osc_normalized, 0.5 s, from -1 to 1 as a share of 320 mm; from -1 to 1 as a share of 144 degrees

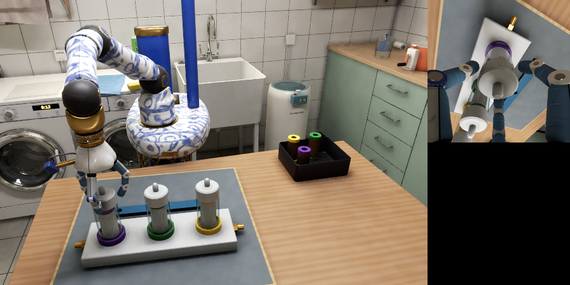R 624 -118 1031, 1 -1 -100, -100 9 -1, 66, tips 0 -41 146, 36 20 146, -36 21 146. Base. Camera 1278 70 1507, -88 11 -47, 13 99 -2

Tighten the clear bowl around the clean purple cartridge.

[0.001, 0.001, -0.001, 0.000, 0.000, 0.000, 0.36, 0.000, 0.039, 0.000, -0.033, -0.017, 0.000, 0.034, -0.021, 0.000, 0.000, 0.000, 0.000]
